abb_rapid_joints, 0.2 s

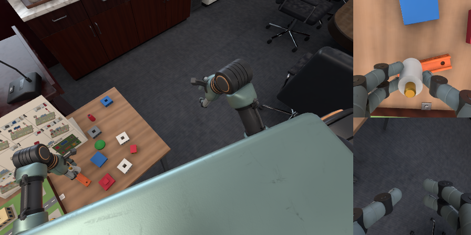R joints -6 17 139 15 -104 43, 425 -267 304, 45 0 -89, 77 -50 39, 27, tips 0 -23 145, 12 22 146, -12 22 146. L joints -2 21 93 21 -90 21, 407 359 77, 0 1 -100, -94 -33 0, 21, tips 0 20 145, 12 -19 146, -12 -19 146. Torso joints 888. Base. Camera 112 -25 830, 43 -18 -89, -38 -92 0
T_ROB_R: MoveAbsJ [-6.2,16.9,139.4,14.6,-104.4,43.3], vmax, fine, tool0;
T_ROB_R: g_MoveTo 27.2;
T_ROB_R: Set_thumb [0.0,-22.5,144.8];
T_ROB_R: Set_index [11.5,21.8,146.3];
T_ROB_R: Set_middle [-11.5,21.8,146.4];
T_ROB_L: MoveAbsJ [-2.1,21.0,92.8,20.6,-90.3,20.5], vmax, fine, tool0;
T_ROB_L: g_MoveTo 21.1;
T_ROB_L: Set_thumb [0.0,19.6,144.6];
T_ROB_L: Set_index [11.5,-18.7,146.2];
T_ROB_L: Set_middle [-11.5,-18.6,146.2];
Set_torso [887.9];
Set_base [0.0,0.0,0.0];

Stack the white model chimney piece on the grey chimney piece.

T_ROB_R: MoveAbsJ [-6.2,16.8,139.3,14.5,-104.4,43.2], vmax, fine, tool0;
T_ROB_R: g_MoveTo 27.1;
T_ROB_R: Set_thumb [0.0,-22.6,144.8];
T_ROB_R: Set_index [11.5,21.9,146.3];
T_ROB_R: Set_middle [-11.5,21.9,146.4];
T_ROB_L: MoveAbsJ [-3.0,31.8,93.9,31.3,-90.2,22.0], vmax, fine, tool0;
T_ROB_L: g_MoveTo 5.9;
T_ROB_L: Set_thumb [0.0,2.4,137.5];
T_ROB_L: Set_index [11.5,-4.7,141.2];
T_ROB_L: Set_middle [-11.5,-4.7,141.3];
Set_base [0.0,0.1,0.0];
